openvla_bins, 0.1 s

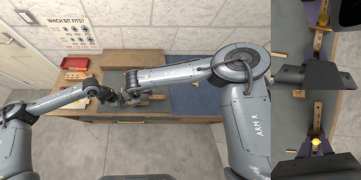R -3 78 626, 0 44 90, 25 87 -43, 32. L -78 97 665, 47 37 80, 0 91 -42, 19. Base. Head -1 65. Camera 685, 0 -43 -90

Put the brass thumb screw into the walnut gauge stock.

128 128 129 128 108 87 87 128 128 128 128 128 128 21 128 128 128 128 128
